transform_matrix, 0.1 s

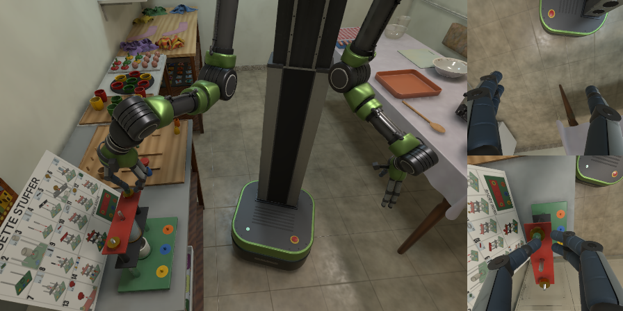R 541 -396 260, 2 -4 -100, -31 95 -4, 14, tips 0 -15 145, 12 17 146, -12 17 146. L 167 392 23, 1 0 -100, -100 0 -1, 126, tips 0 75 145, 12 -74 147, -12 -74 147. Base. Camera 896 3 809, -68 -19 -70, -26 97 -2
right matrix: -0.950 -0.312 0.024 0.541 -0.313 0.949 -0.038 -0.396 -0.011 -0.043 -0.999 0.260; gripper: 0.014; thumb: 0.000 -0.015 0.145; index: 0.012 0.017 0.146; middle: -0.012 0.017 0.146
left matrix: 0.003 -1.000 0.006 0.167 -1.000 -0.003 -0.004 0.392 0.005 -0.006 -1.000 0.023; gripper: 0.126; thumb: 0.000 0.075 0.145; index: 0.012 -0.074 0.147; middle: -0.012 -0.074 0.147
base: 0.000 0.000 0.000

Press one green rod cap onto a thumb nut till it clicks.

right matrix: -0.949 -0.317 -0.003 0.538 -0.317 0.949 0.001 -0.394 0.002 0.002 -1.000 0.256; gripper: 0.034; thumb: 0.000 -0.032 0.150; index: 0.012 0.020 0.146; middle: -0.012 0.020 0.146
left matrix: 0.003 -1.000 0.002 0.169 -1.000 -0.003 -0.002 0.391 0.002 -0.002 -1.000 0.024
